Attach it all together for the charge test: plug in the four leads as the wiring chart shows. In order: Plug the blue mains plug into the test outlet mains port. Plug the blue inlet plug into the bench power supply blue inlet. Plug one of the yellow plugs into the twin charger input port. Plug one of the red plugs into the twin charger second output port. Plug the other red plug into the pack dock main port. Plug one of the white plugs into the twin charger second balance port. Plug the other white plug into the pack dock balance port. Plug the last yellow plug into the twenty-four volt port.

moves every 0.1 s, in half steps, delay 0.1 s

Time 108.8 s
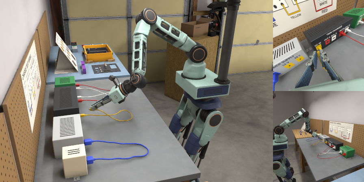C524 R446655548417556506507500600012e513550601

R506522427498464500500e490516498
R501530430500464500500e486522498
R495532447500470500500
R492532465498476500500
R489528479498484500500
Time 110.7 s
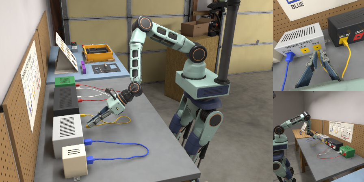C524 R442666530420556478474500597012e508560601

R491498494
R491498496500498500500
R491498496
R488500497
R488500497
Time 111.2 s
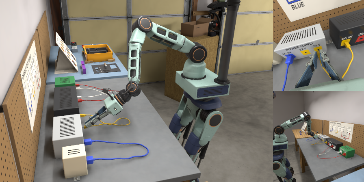C524 R440666529420556478473500596012e508560600

R488500497
R486500497
R486500497
hold
hold
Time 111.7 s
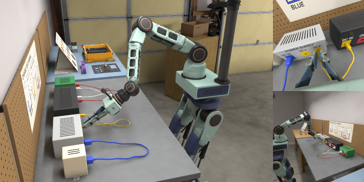C524 R439666529421557478473500596012e508560600

R487502495
R481502493
R477502494
R477502494
hold
R483500496499500504500
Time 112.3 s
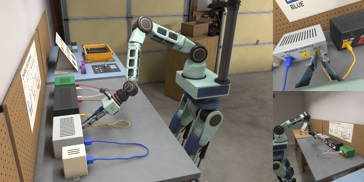C524 R437666528421557478473500596012e508561600

hold
hold
R488500497
R492500498
R498500500e495508505
R504500501
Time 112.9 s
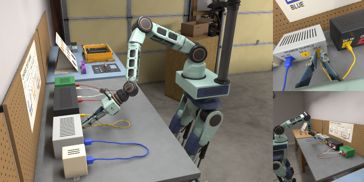C524 R437666528420556478474500596012e507561600

R504500501
hold
hold
R504500501500500500521
hold
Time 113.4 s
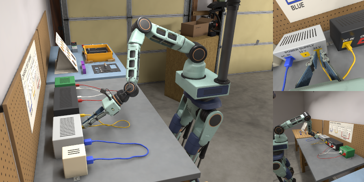C524 R438666528420556478473500596015e507561600

hold
hold
hold
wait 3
R508480502
R516460504500500500537
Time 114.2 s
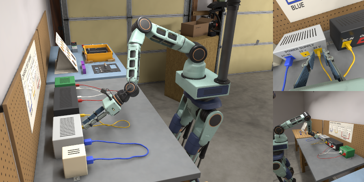C524 R438666528420556478473500596033e508560601

R527448507
R534446511
R544442513e535442517
R552438513e541440517
R558438517e546438514
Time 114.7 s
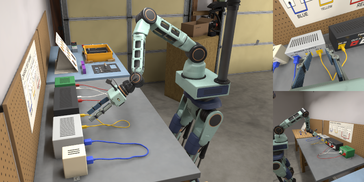C524 R448651531420556477473500596070e517545605

R558442517e548440512
R548452512e545452509
R537464509e537464507
R523476506
R514486503
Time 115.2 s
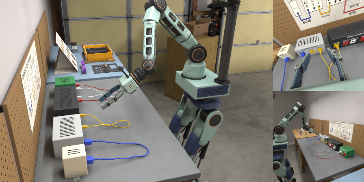C524 R461637535420555478473500596070e528532608

R506494501
R502496500
hold
hold
hold
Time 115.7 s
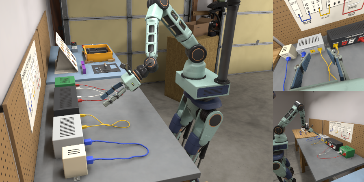C524 R462636535420556478473500596070e529531608

hold
hold
hold
hold
hold
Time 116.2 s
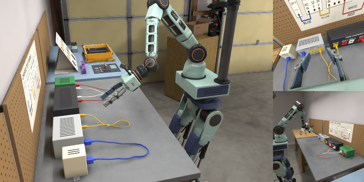C524 R462636535420556478473500596070e529531608

hold
hold
hold
hold
hold
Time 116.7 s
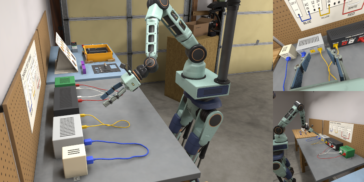C524 R462636535420556478473500596070e529531608

done
